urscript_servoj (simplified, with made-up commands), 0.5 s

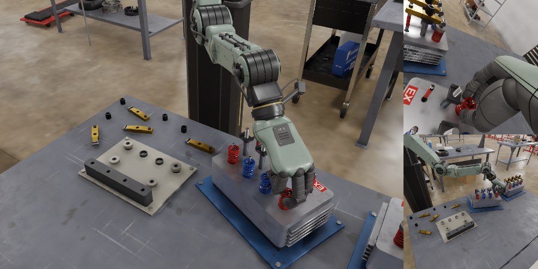R joints -44 40 63 5 -64 -7, 605 552 150, 2 4 -100, 64 77 4, 18, tips 20 36 148, 31 73 150, 8 74 149, -13 52 68. Torso joints 758. Base. Camera 1146 661 703, -69 -40 -61, -50 87 -1
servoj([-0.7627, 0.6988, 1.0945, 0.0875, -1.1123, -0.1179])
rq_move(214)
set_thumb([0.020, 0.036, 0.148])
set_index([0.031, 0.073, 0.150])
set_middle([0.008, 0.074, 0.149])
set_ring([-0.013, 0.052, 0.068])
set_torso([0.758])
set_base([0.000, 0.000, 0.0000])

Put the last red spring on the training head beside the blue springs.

servoj([-0.7630, 0.6973, 1.0827, 0.0876, -1.0969, -0.1189])
rq_move(247)
set_thumb([0.020, 0.045, 0.146])
set_index([0.030, 0.068, 0.149])
set_middle([0.008, 0.070, 0.148])
set_ring([-0.013, 0.051, 0.068])
